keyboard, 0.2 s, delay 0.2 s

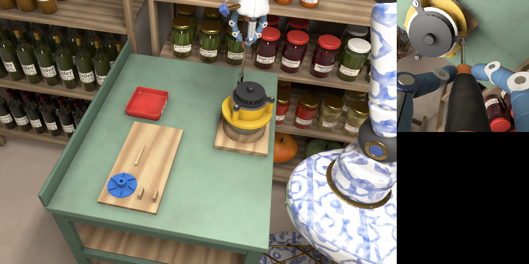R 155 561 875, 0 100 2, 1 -2 100, 19, tips 0 -15 146, 16 10 146, -15 9 147. Base. Camera 879, 2 73 68, 100 -3 0

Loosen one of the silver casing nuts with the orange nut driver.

> w1 q26 x15
